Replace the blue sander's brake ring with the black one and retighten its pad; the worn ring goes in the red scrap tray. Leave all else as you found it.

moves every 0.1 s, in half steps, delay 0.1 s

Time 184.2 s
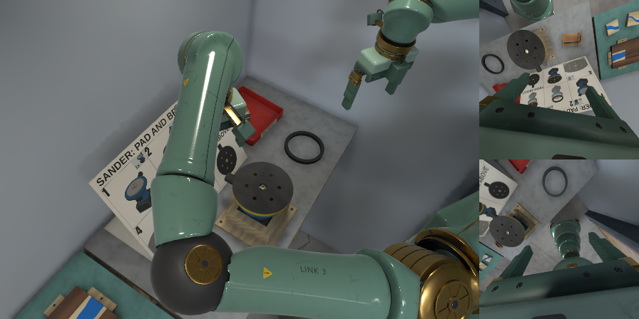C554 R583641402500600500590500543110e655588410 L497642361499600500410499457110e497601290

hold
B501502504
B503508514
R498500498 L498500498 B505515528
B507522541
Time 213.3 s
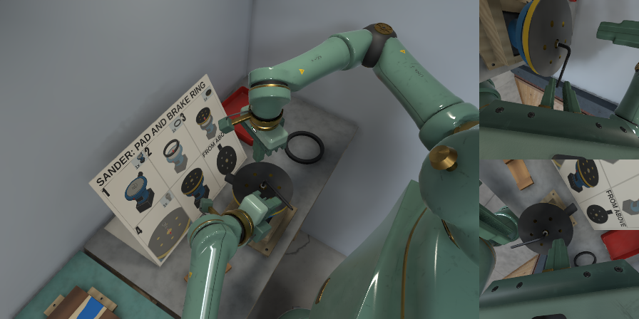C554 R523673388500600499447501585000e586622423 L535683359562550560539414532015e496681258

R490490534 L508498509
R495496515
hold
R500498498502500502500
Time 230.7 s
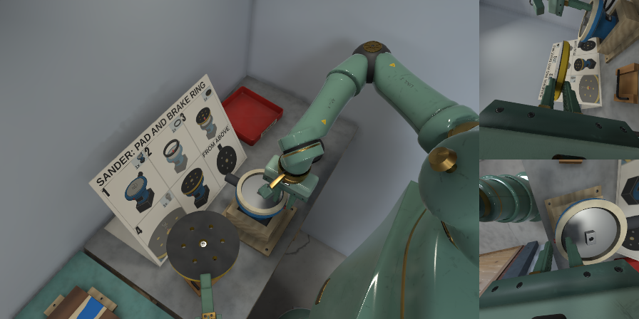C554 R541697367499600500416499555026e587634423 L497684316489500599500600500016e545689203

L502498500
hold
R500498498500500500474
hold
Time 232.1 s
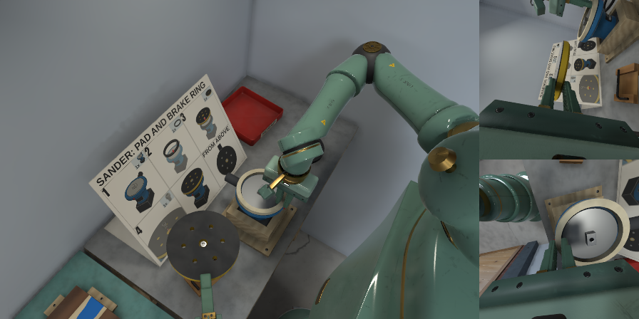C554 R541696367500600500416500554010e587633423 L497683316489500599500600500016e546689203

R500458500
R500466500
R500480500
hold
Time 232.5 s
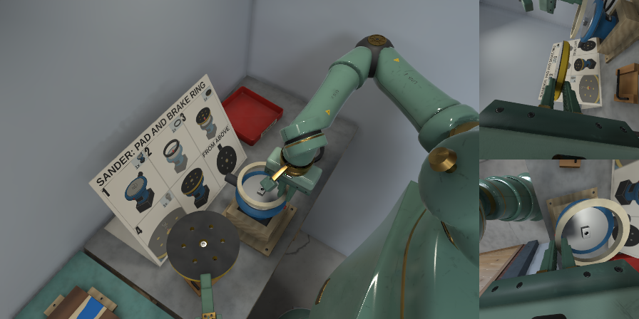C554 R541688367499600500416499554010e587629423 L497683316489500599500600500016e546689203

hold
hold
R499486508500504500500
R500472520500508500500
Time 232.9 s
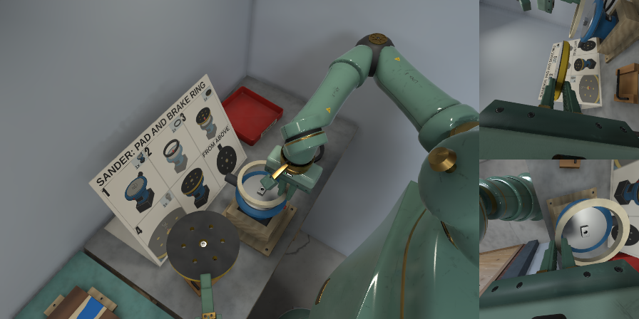C554 R541687368500600500417500555010e587629423 L497684316489500599500600500016e546689203

R500460545500512500500
R498458571500516500500
R497468596500520500500
R495486612500520500500
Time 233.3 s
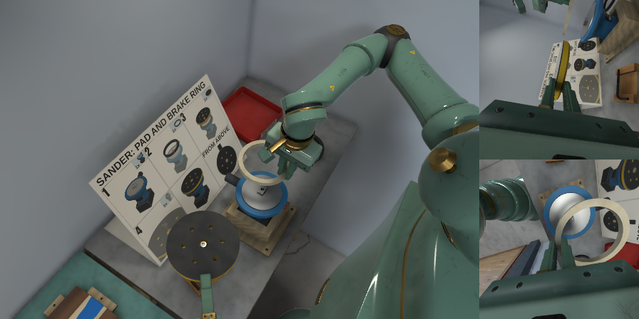C554 R541679382499600499423500564010e598624426 L497683316489500599500600500016e546689203

R494504619502518500500
R494516619502516500500
R494526617502514500500
R496534616502514500500e527504501
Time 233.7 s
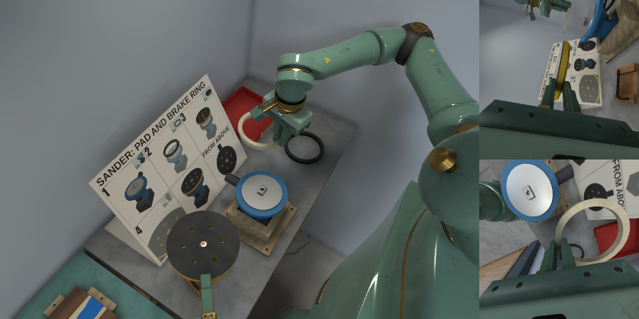C554 R539681407500600499432501573010e609624428 L497683316489500599500600500016e546689203

R496540614502514502500e512506500
R495546612502512502500
R497554608502508502500
R496562604502506500500
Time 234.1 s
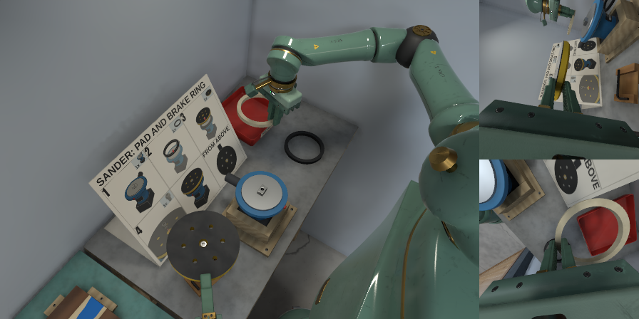C554 R538691432499600498438501579010e610627428 L497683316489500599500600500016e546689203

R495570598
R495580588
R496586572
R497586553
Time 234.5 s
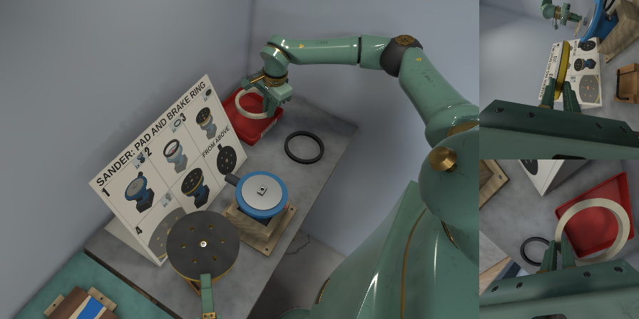C554 R538707451500600498440501580010e603634426 L497683316489500599500600500016e546689203

R498570533
R499548516
R499524504
hold
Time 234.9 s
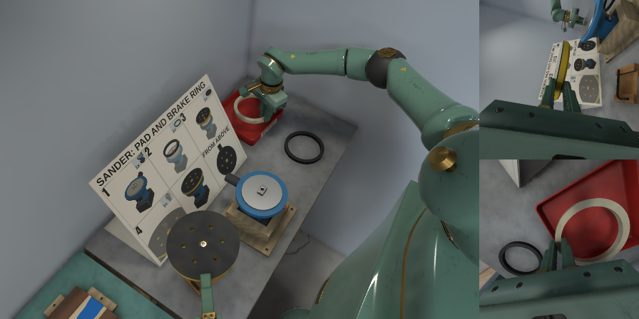C554 R537718456499600499440500580010e598640425 L497683316489500599500600500016e546689203

hold
hold
hold
R493504505
R486510511500500502500
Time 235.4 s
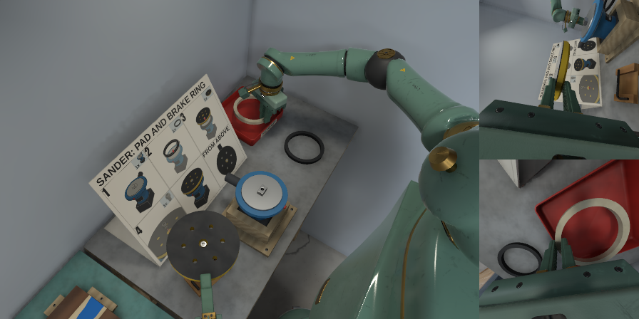C554 R537718456499600500440500580010e597640424 L497683316489500599500600500016e546689203

R478518514
R476528514
R483536509
R494540503
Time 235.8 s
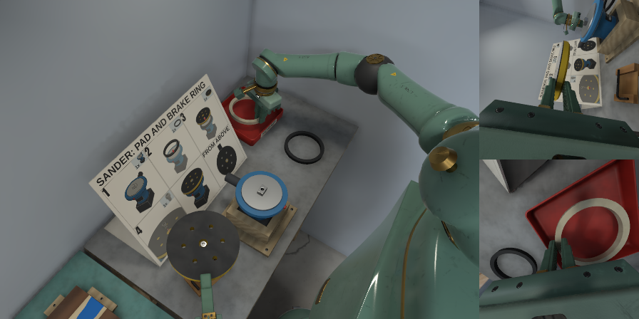C554 R532723459499600499440500580010e589644421 L497683316489500599500600500016e546689203

R500536502
R502526500
R502516500
R500508500500500500510
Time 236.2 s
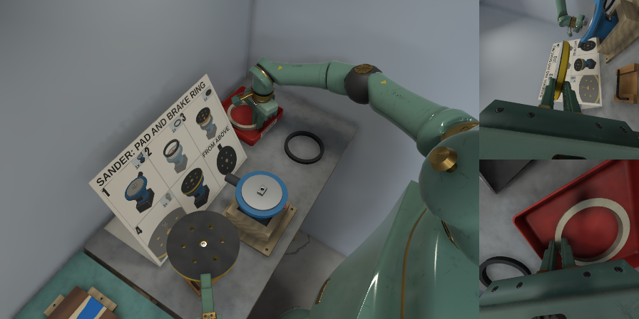C554 R532730459499600500440499580010e587648420 L497683316489500599500600500016e546689203

hold
hold
hold
hold
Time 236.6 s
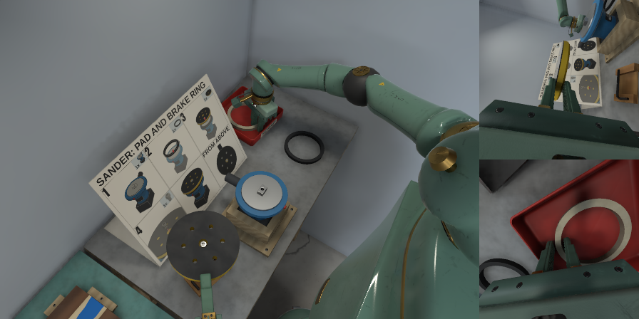C554 R532731459499600500440499580020e586648419 L497684316489500599500600500016e546689203

hold
hold
R500490500
R500476498
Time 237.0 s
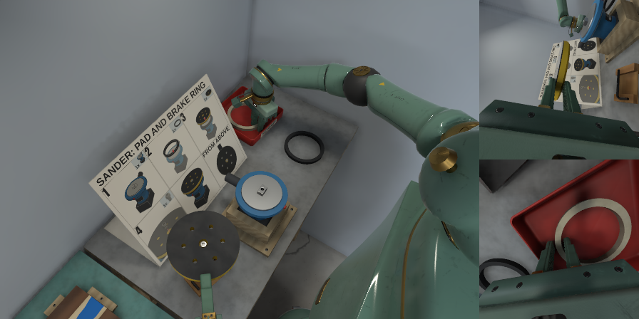C554 R532731459499600500440499580020e587648419 L497683316489500599500600500016e546689203

R503454495
R511436492
R531428480
R551432465500500500500
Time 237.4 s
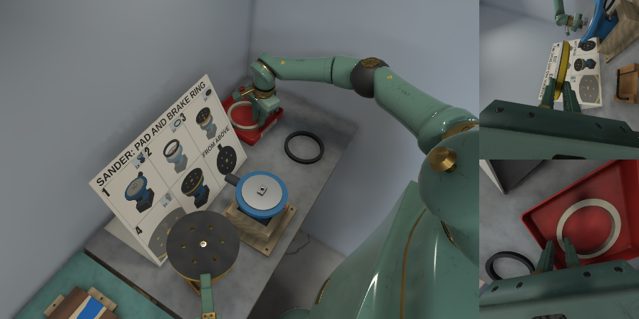C554 R534720458498600500440499580020e596640424 L497683316489500599500600500016e546689203

R572450447
R588470434500500498506
R595490429
R595506429
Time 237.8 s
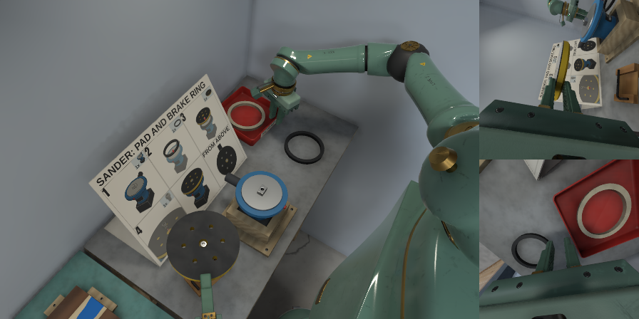C554 R550711446499600501440498580026e619634427 L497683316489500599500600500016e546689203

R595522429
R593534431
R581548439
R564556450
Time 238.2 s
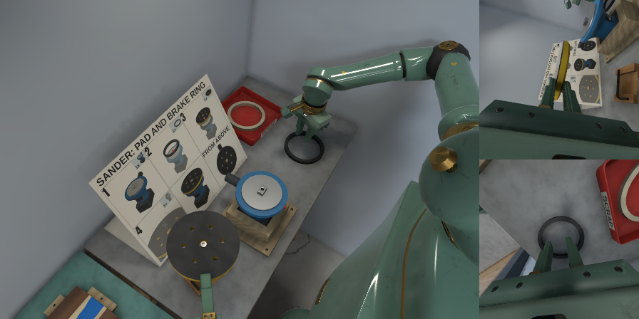C554 R569717432499600501440499580026e636633423 L498683316489500599500600500016e546689203

R543550466
R523536482
R511518492
hold
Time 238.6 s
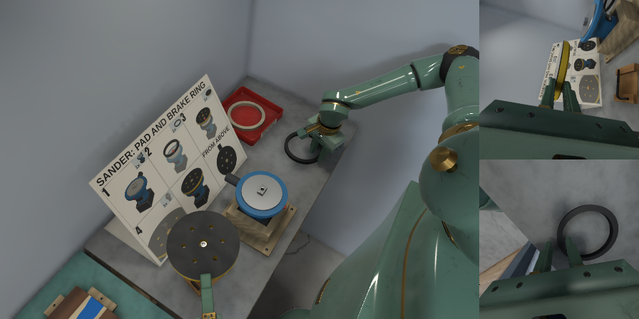C554 R577727426499600500440499580026e639634422 L497683316489500599500600500016e546689203

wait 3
R500500500
hold
R500500500
hold
R498500500
hold
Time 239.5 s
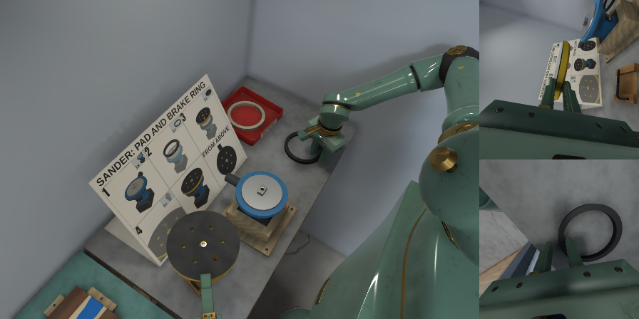C554 R577727426500600500440499580026e639634422 L497683316489500599500600500016e546689203

R500500500
hold
R503504504
R505512507
R505518507
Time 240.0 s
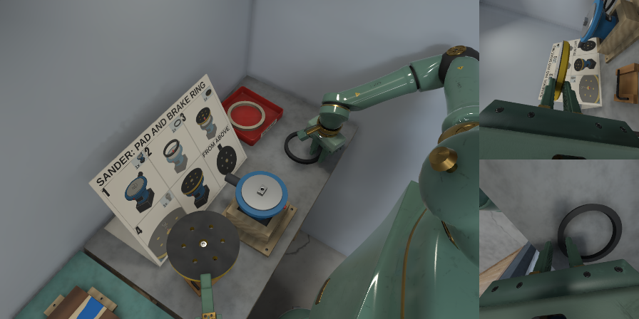C554 R577728426500600500440499580026e638634422 L497683316489500599500600500016e546689203

R503520506
R502518502
R502512500
Re492496503
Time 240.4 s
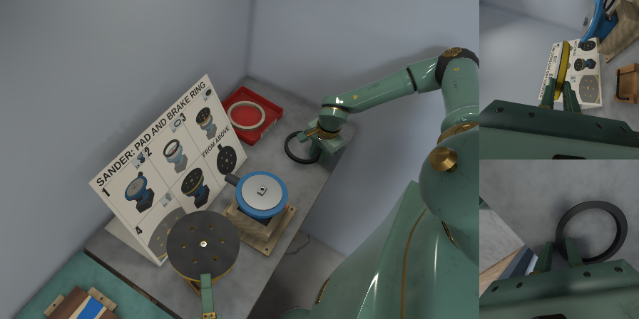C554 R578732427500600500440500580026e637636423 L497683316489500599500600500016e546689203

R500500500
hold
R500500500500500500474
hold
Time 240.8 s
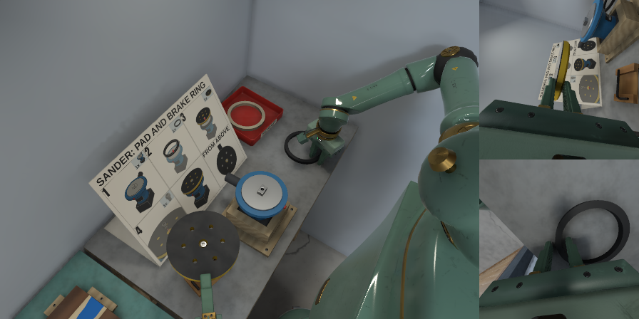C554 R578732427500600500440499580022e637635423 L497683316489500599500600500016e545689203

hold
hold
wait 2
R500492500
R500484500
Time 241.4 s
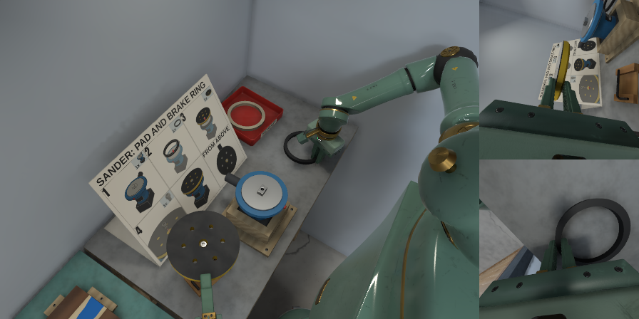C554 R578732427500600500440499580010e636635423 L497683316489500599500600500016e545689203

R500472500
R502462500
R502460500
R500466502
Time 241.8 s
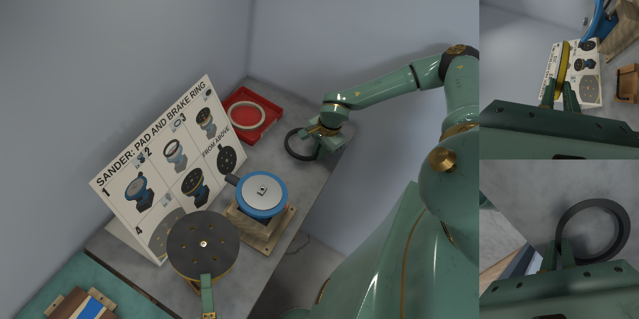C554 R578726427499600500440499580010e640632422 L497683316489500599500600500016e546689203

R500480500
hold
hold
hold
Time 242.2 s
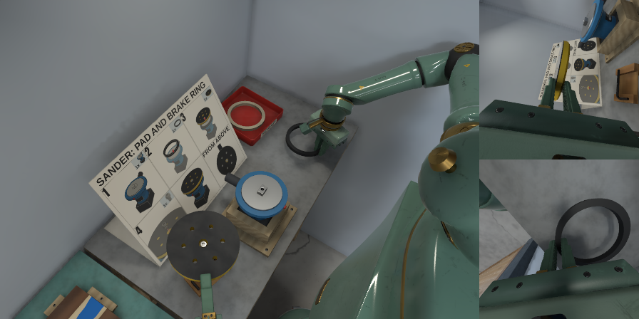C554 R578722427500600500440500580010e641631422 L497683316489500599500600500016e546689203

R497482494
R492462487
R481436471
R469418453
